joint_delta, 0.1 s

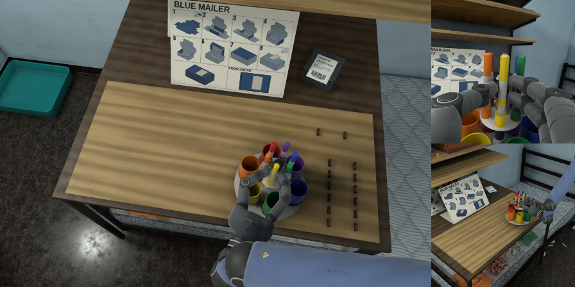R joints 92 29 -132 119 -34 -108 -107, 813 -165 997, 98 -20 1, -20 -98 0, 16, tips 0 -20 177, 15 19 178, -15 19 178. Torso joints 745. Base. Camera 491 -112 1797, 43 13 -90, 26 -97 -1

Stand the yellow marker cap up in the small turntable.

R500500500500500500500501t500499500i500501500m500500500 B500500500
